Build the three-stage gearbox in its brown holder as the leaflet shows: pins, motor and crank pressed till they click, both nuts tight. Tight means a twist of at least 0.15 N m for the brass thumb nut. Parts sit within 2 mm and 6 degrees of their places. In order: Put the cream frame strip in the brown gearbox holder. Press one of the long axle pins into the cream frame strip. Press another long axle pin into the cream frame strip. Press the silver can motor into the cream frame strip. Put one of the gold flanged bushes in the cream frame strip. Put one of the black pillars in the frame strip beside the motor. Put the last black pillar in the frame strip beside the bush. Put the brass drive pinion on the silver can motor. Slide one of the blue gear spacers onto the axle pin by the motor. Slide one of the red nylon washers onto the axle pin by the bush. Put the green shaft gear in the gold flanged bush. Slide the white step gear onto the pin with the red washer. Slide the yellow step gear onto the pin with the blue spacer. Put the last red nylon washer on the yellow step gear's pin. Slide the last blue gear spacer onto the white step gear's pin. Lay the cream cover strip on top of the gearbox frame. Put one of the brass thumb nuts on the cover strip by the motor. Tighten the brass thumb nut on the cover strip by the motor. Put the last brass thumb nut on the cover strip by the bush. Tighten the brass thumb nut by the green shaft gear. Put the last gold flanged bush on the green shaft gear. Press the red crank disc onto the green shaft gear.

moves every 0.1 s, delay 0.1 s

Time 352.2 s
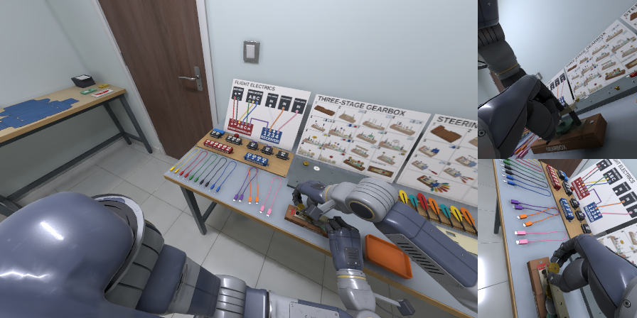C546 R553626317500600500464500593017t515530624i523561625m506561625r490540559l479539554e618594241 L577629303510554584495584447000t521456580i517453624m506457574r490460566l478462560e492631257

R499500499500517499500
R499500499500527499500
R499500500500534500500
R499500500500538500500t506520494m499487494r499501499l500501499e484504528
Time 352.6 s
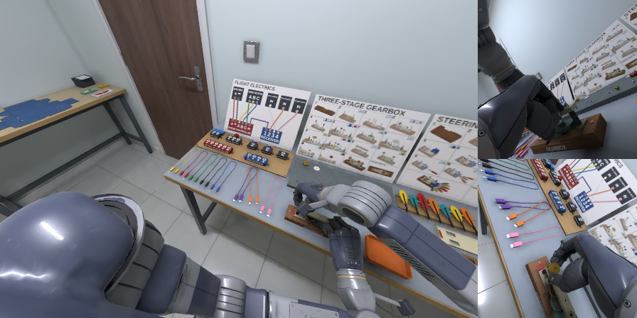C546 R553626317500600500494500600016t511530624i524561625m507562626r490541557l479540552e614597246 L577629303510554584495584447000t521456580i517453624m506457574r490460566l478462560e492631257

R499500500500538500500t509523492i498490496m499485493
R499500500500531499500t510525491i498489496m498483492l500501499
R499500499500523499500t511527490r500502499
R500499499499513500500t513527490m498482491
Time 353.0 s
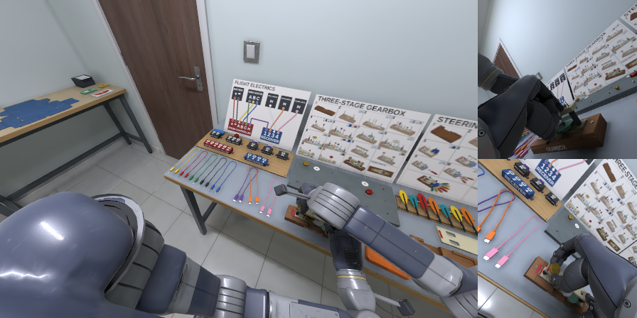C546 R553627317500600500542500591015t508531623i524560625m506561626r490542556l478541551e607599257 L577629303510554584495584447000t521456580i517453624m506457574r490460566l478462560e492631257

Rt514526490i497488495m500486493
R497500500500500500500
hold
R497499500
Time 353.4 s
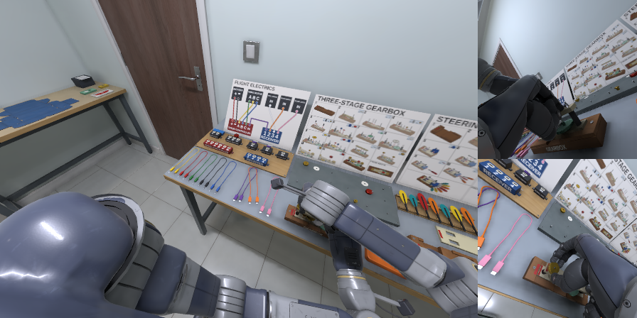C546 R553627317500600500549500587014t509531623i524561625m506560625r490543556l478541551e606599258 L577629303510554584495584447000t521456580i517453624m506457574r490460566l478462560e492631257

R497499500500498500500t511520493i498489496m500490495
R497499500500492500500t504507499i499496499m500496499e507495495
R498500500500483500500t500499500i500501500m500501500
R497500500499473500500t500498500i500502500m500502500
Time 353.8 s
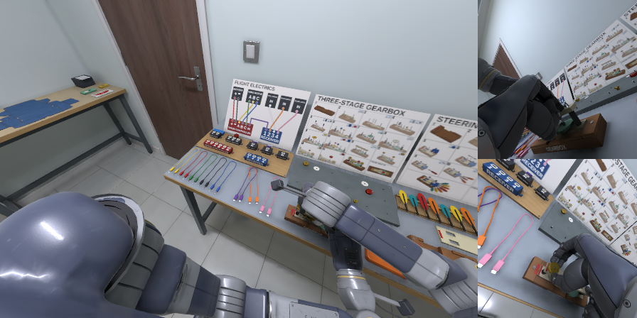C546 R553626317500600500544500590015t509531623i524561625m506560625r490543556l478541551e607598257 L577629303510554584495584447000t521456580i517453624m506457574r490460566l478462560e492631257

R497500500499465500500t500497500i500503500m500503500
R498500500500461501500t500496500i500504500m500504500e520493469
R499499500500462501500t503495500i500506500m500507499r500498504l500500503
R500499500501470501500t504496500i500504500m500507499r500499503l500499503
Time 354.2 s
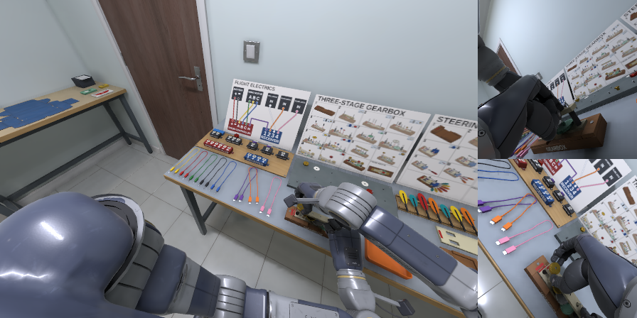C546 R553627317501600499490501600024t509527624i524566625m506565625r490543556l478541551e616595244 L577629303510554584495584447000t521456580i517453624m506457574r490460566l478462560e492631257

R500499500501479501500t504498501m500504500r500498507l501498506
R500499500500488500500r500500504l500499504
Rt502501500r500500504l500500503
R500500500r500500502l500500502
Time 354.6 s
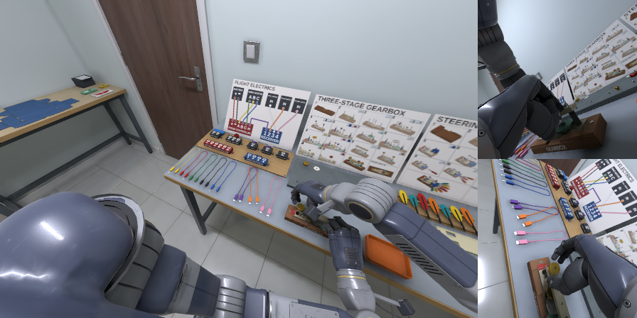C546 R553626317500600500464500593031t513524624i524569625m506570625r490541562l478540557e618594241 L577629303510554584495584447000t521456580i517453624m506457574r490460566l478462560e492631257

Rt501501500r500500502
hold
Rr500500502l501500501
Rt500504500i500496500m500495500r500499502l501500501
Rt500505500
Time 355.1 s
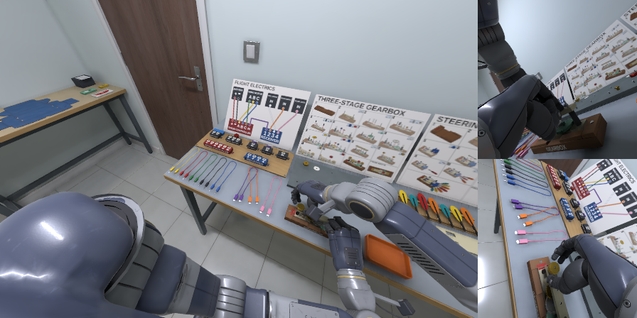C546 R553626317500600500464500593028t515525624i524568625m506569625r490541566l479539559e618594241 L577629303510554584495584447000t521456580i517453624m506457574r490460566l478462560e492631257

Ri500496500m500495500
Rt500504500i500495500m500495500
Rt500499500m500495500
Ri500498500m500495500
Rt501507498i499498499m500498499r500500499
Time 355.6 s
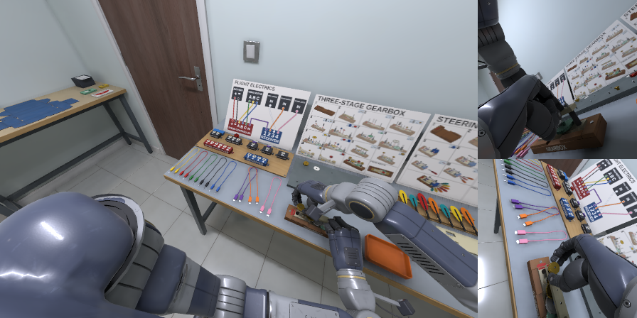C546 R553626317500600500464500593021t514527625i524563626m506562626r490540566l479539559e618594241 L577629303510554584495584447000t521456580i517453624m506457574r490460566l478462560e492631257

Rt502520494i498493497m500494496r500500497l500500498
Rt503527491i498488496m500489494
Rt502520494i498490497m500491496r500500497l501500497
Rr500500497
Rr500500497l501501498
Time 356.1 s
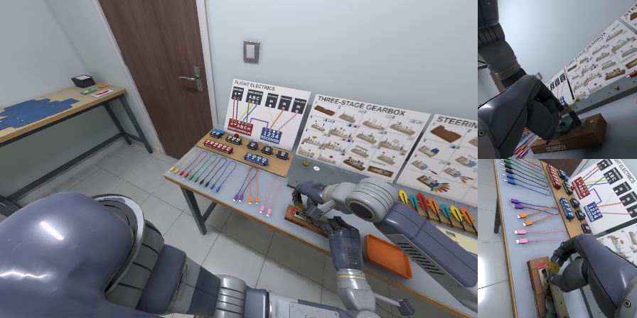C546 R553626317500600500464500593017t514530624i524563625m506562625r490540563l479539557e618594241 L577629303510554584495584447000t521456580i517453624m506457574r490460566l478462560e492631257

Rr500500497l500500498
hold
Rr500500497l500500498
R498500500500504500500
R498500500500512500500
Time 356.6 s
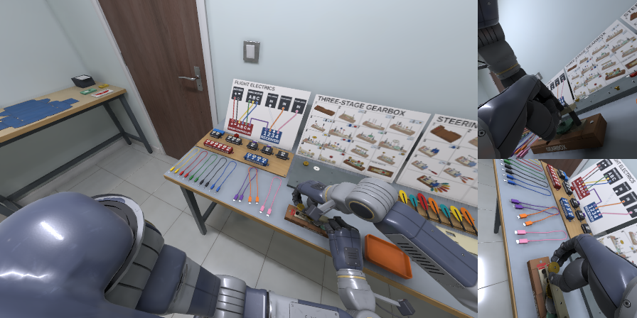C546 R553626317500600500465500594017t514530624i523563625m506562625r490540559l479540554e618594241 L577629303510554584495584447000t521456580i517453624m506457574r490460566l478462560e492631257

R498500500500522500500t503521493i499489496m499491496r500501498l500501498
R498500500500531500500t505524492i499488496m499489496e491503518
R498499500500537500500t507526490i498487495m499488494
R498499500500539499500t509527489m500487494r499501499l500501499
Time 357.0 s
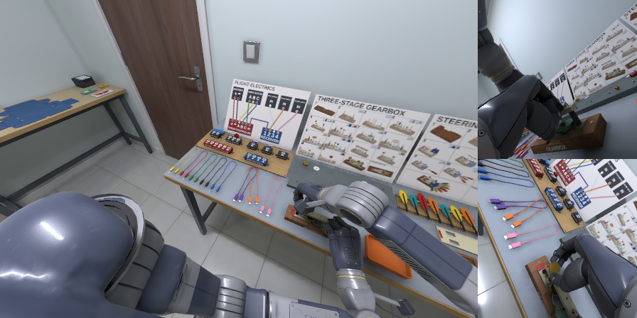C546 R553626317500600499500501600016t511531624i525561625m505562625r490541557l479541552e614596248 L577629303510554584495584447000t521456580i517453624m506457574r490460566l478462560e492631257

R499499500500535499500
R500499500500527499500t511526490m500485493r500501499e483502524
R500499500500518499500
R499499500t515526490i497488496m499485493r500502499
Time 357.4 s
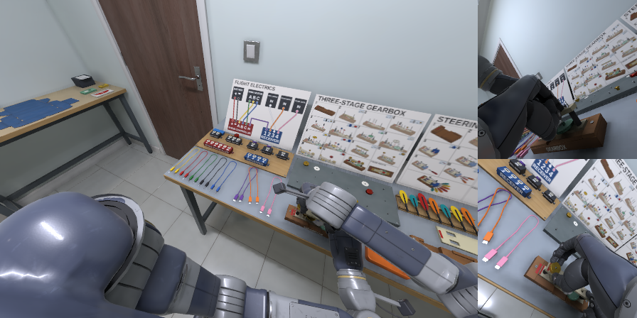C546 R553626316500600499545500589014t508532623i524561624m506561624r490542556l478542551e607598257 L577629303510554584495584447000t521456580i517453624m506457574r490460566l478462560e492631257

R497499500500502500500
hold
Rt515526490i497486495m500488495
Rt508514497i498493498m500494498
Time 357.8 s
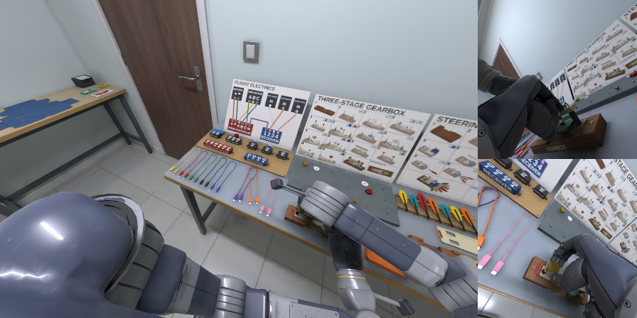C546 R553626316500600500549500587015t508532623i524562625m506561625r490543556l478542551e606598258 L577629303510554584495584447000t521456580i517453624m506457574r490460566l478462560e492631257

Rt499500500i500499500m500499500
Rt500499500i500502500m500501500
Rt501498500i500503500m500502500
R498500500t502497500i500504500m500503500
Rt503491500i500508500m500508499r500498502l500499501
Rt506490500m500510499r500499503l501497503
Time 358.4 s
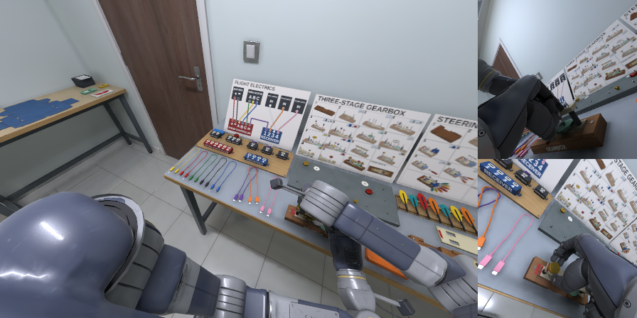C546 R553626317500600500549500587021t508529623i524566625m506565625r490543556l478542551e606598258 L577629303510554584495584447000t521456580i517453624m506457574r490460566l478462560e492631257

Rt505493501m500507500r500498507l500499504
Rt504498501i499502500r500499504l500499503
Rr500497504l500500506
Rt502501500r500498503
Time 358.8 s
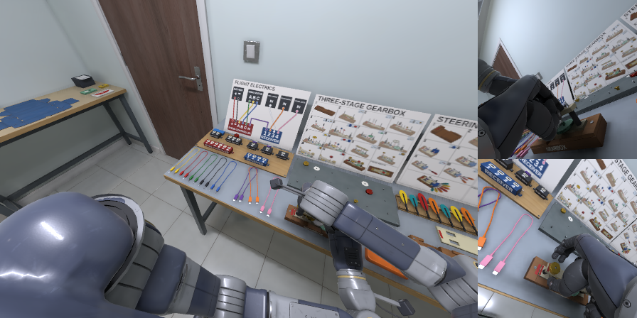C546 R553626317500600500548500588037t514521624i524572625m506573625r490541561l478540555e606598258 L577629303510554584495584447000t521456580i517453624m506457574r490460566l478462560e492631257

Rm501500500r500499503
Rt501500500
Rr500501501
Rr500501501 L497505502
Rr500501501 L497501502
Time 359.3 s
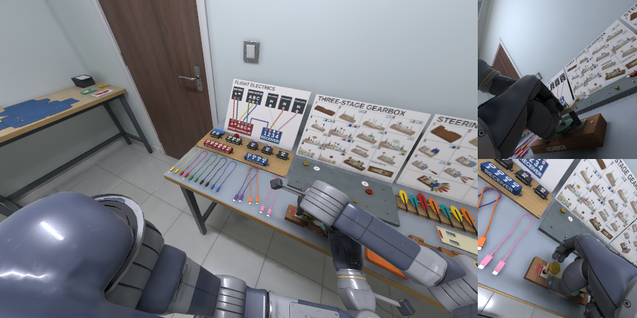C546 R553626317500600500548500588036t515521624i524572625m507573625r490540565l478540559e606598258 L577629303510554584495584447000t521456580i517453624m506457574r490460566l478462560e492631257

R499495500r500500501 L497497501
R499488500r500500501 L497494499i502511495
R500484503 L495491496499502501500
R503486509500499500500 L491489492499504501500
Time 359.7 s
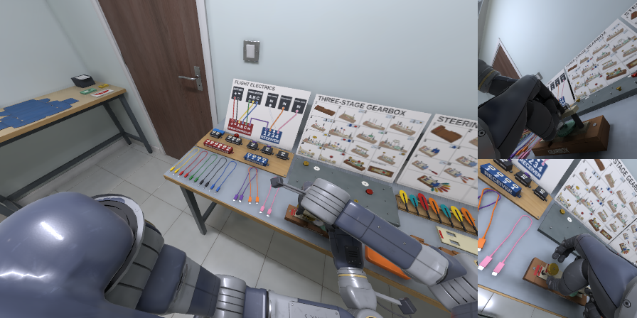C546 R553623317500600500548500588036t515521624i524572625m507573625r490540566l478540559e606596260 L576627303510555583494584446000t521456580i519462620m506457574r490460566l478462560e491632256

R507492518500498500500e504490502 L487491495498507500500i500498501
R512498528500497500500e504491501 L483495503497509500500i499496502
R516502537500496500500e503493501 L476498511496511501500i499495503
R519503543500495500500e501494503 L470500516495515502500i499495502
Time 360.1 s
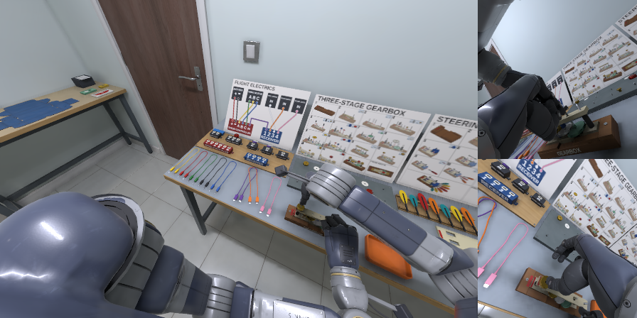C546 R557621326500600499545501589036t515521624i523572625m507573625r490540566l478540559e607592261 L571624302518558579486581444000t521456580i519460621m506457574r490460566l478462560e479636259

R520503547501495500500e498493506 L469500517495515501500i499495502
R521503548501495500500e496492509 L472500515496513501500i499496502
R522503548501495500500e493492512 L480502513497510501500
R522503548501495500500e490492515 L489506511
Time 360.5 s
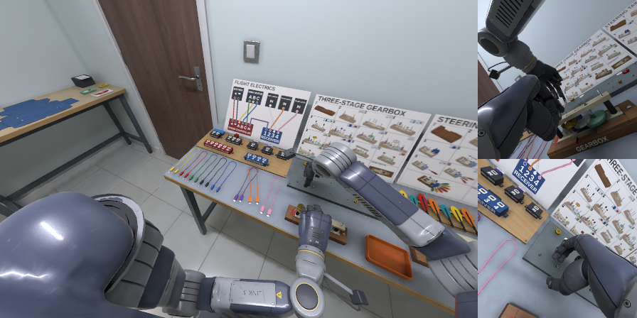C546 R567622347500600498538502592036t515521624i523572625m507573625r490540566l478540559e605589265 L559625309532564570472577442000t521456580i518454624m506457574r490460566l478462560e459639261

R522503547501495500500e488490517 L496508508
R521503546502496499500e485490519 L499508505
R519503541502496499500e483491519 L500506502
R515502534501496500500e483492517 L500505500
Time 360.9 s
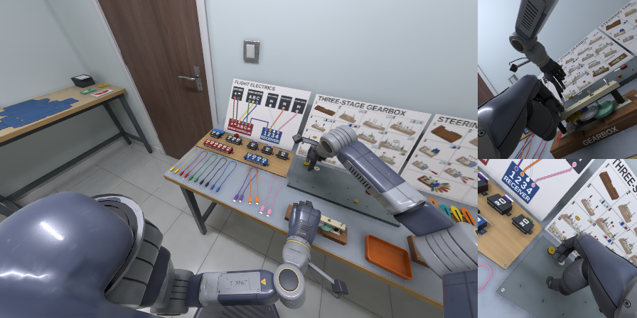C546 R576624367500600499532501595036t515521624i523572625m507573625r490540566l478540559e599584272 L557628312534565568471576442000t521456580i518454624m506457574r490460566l478462560e457639261

R511505526501497500500e484495514 L500506499
R508510519501498500500e487499509 L500507499i500498501
R505515512 L500507500500500500500
R503518507501499499500
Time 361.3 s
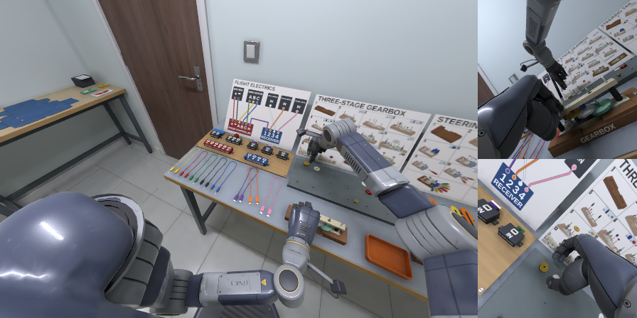C546 R581627378500600499528501596036t515521624i523572625m507573625r490540566l478540559e593583277 L558629312534564569472577443000t521456580i517450625m506457574r490460566l478462560e457639261

R501515503 Li500503499
R500507501 Li500503499
hold
hold
